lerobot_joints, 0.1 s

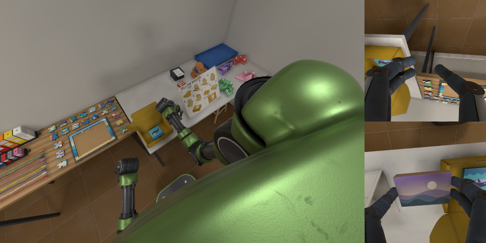R joints 0 8 92 -41 -97 -97, 518 -293 135, 0 -1 -100, -1 100 -1, 85, tips 0 -54 145, 12 48 147, -12 48 146. L joints -28 -17 117 -37 -91 -64, 420 118 142, 38 -20 -90, 16 98 -15, 32, tips 0 25 145, 12 -24 147, -12 -24 146. Torso joints 739. Base. Camera 87 -40 949, 41 -30 -86, -59 -80 0
{"right_j1.pos": -0.2, "right_j2.pos": 8.4, "right_j3.pos": 91.7, "right_j4.pos": -40.9, "right_j5.pos": -97.1, "right_j6.pos": -97.0, "right_grip.pos": 67, "right_thumb_x.pos": 0.0, "right_thumb_y.pos": -54.0, "right_thumb_z.pos": 145.4, "right_index_x.pos": 11.5, "right_index_y.pos": 48.3, "right_index_z.pos": 146.8, "right_middle_x.pos": -11.5, "right_middle_y.pos": 48.1, "right_middle_z.pos": 146.3, "left_j1.pos": -27.9, "left_j2.pos": -16.6, "left_j3.pos": 116.8, "left_j4.pos": -37.4, "left_j5.pos": -90.7, "left_j6.pos": -64.5, "left_grip.pos": 25, "left_thumb_x.pos": 0.0, "left_thumb_y.pos": 25.0, "left_thumb_z.pos": 145.4, "left_index_x.pos": 11.5, "left_index_y.pos": -24.0, "left_index_z.pos": 146.7, "left_middle_x.pos": -11.5, "left_middle_y.pos": -23.5, "left_middle_z.pos": 146.2, "t1.pos": 739.4, "forward.pos": 0.0, "left.pos": 0.0, "turn_left.pos": 0.0}

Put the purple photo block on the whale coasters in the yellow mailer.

{"right_j1.pos": -7.8, "right_j2.pos": 11.9, "right_j3.pos": 87.7, "right_j4.pos": -40.8, "right_j5.pos": -101.8, "right_j6.pos": -90.9, "right_grip.pos": 56, "right_thumb_x.pos": 0.0, "right_thumb_y.pos": -41.2, "right_thumb_z.pos": 146.2, "right_index_x.pos": 11.5, "right_index_y.pos": 37.9, "right_index_z.pos": 146.7, "right_middle_x.pos": -11.5, "right_middle_y.pos": 36.7, "right_middle_z.pos": 146.2, "left_j1.pos": -27.9, "left_j2.pos": -16.7, "left_j3.pos": 116.8, "left_j4.pos": -37.3, "left_j5.pos": -90.6, "left_j6.pos": -64.5, "left_grip.pos": 25, "left_thumb_x.pos": 0.0, "left_thumb_y.pos": 25.1, "left_thumb_z.pos": 145.4, "left_index_x.pos": 11.5, "left_index_y.pos": -24.1, "left_index_z.pos": 146.6, "left_middle_x.pos": -11.5, "left_middle_y.pos": -23.9, "left_middle_z.pos": 145.8, "t1.pos": 739.5, "forward.pos": -0.1, "left.pos": 0.0, "turn_left.pos": 0.0}
